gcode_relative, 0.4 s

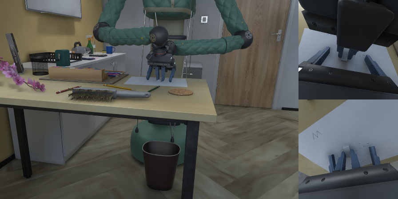R 639 51 759, -24 4 -97, -18 -98 0, 16. L 634 43 756, 73 -14 -67, -18 -98 0, 109. Base. Camera 1739 192 958, -95 -17 -27, -18 98 2

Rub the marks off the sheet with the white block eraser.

T1 G91 G1 X-1.2 Y-2.2 Z0.4 A0.0 B0.0 C0.0 S0.1
T2 G91 G1 X-0.3 Y-1.0 Z0.3 A0.0 B0.0 C0.0 S109.6
M100 (base) 0.1 0.1 0.1
